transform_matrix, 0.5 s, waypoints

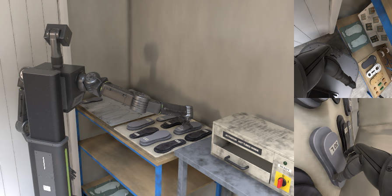R 321 -707 870, 50 -36 -79, 58 81 0, 44, tips 13 1 105, 13 78 106, 6 37 62, -8 34 55, -18 32 50. L 154 10 471, -3 -88 -48, -53 -39 75, 81, tips 13 10 103, 18 -89 104, 3 -90 105, -10 -90 102, -24 -88 86. Base. Camera -1619 -1104 1804, 88 30 -36, 32 -95 0
right matrix: -0.640 0.581 0.503 0.321 0.458 0.814 -0.357 -0.707 -0.617 0.002 -0.787 0.870; gripper: 0.044; thumb: 0.013 0.001 0.105; index: 0.013 0.078 0.106; middle: 0.006 0.037 0.062; ring: -0.008 0.034 0.055; little: -0.018 0.032 0.050
left matrix: 0.847 -0.531 -0.029 0.154 -0.278 -0.394 -0.876 0.010 0.453 0.750 -0.481 0.471; gripper: 0.081; thumb: 0.013 0.010 0.103; index: 0.018 -0.089 0.104; middle: 0.003 -0.090 0.105; ring: -0.010 -0.090 0.102; little: -0.024 -0.088 0.086
base: 0.000 0.000 0.000

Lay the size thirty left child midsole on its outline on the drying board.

right matrix: -0.641 0.580 0.502 0.320 0.458 0.815 -0.356 -0.707 -0.616 0.002 -0.788 0.868; gripper: 0.022; thumb: 0.013 0.017 0.105; index: 0.013 0.062 0.106; middle: 0.006 0.037 0.059; ring: -0.008 0.034 0.053; little: -0.017 0.033 0.048
left matrix: 0.847 -0.531 -0.029 0.154 -0.277 -0.393 -0.877 0.010 0.454 0.751 -0.480 0.471; ring: -0.011 -0.090 0.102
